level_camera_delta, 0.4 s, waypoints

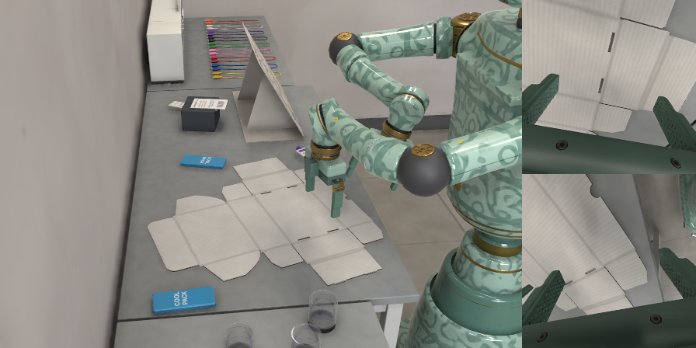R 282 743 1221, -31 95 -1, 95 31 0, 110. L 149 745 1131, 0 100 0, 41 0 -91, 110. Base. Camera 856, 0 51 86, 100 -1 0

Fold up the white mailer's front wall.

R504513501500501500500 L472552517501501500466 B500500500
